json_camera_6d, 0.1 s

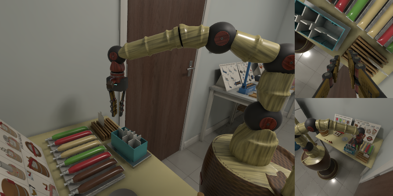R -148 70 823, -6 93 36, -98 -12 14, 20. Base. Camera 540, 7 -93 -37
{"arm": {"position": [-0.148, 0.070, 0.823], "rotation": [-0.177, 0.349, -0.920, -0.982, -0.118, 0.145], "gripper": 0.020}, "base": [0.000, 0.000, 0.000]}

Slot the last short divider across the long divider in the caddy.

{"arm": {"position": [-0.175, 0.062, 0.845], "rotation": [-0.006, 0.369, -0.929, -0.998, -0.061, -0.018], "gripper": 0.020}, "base": [0.000, 0.000, 0.000]}
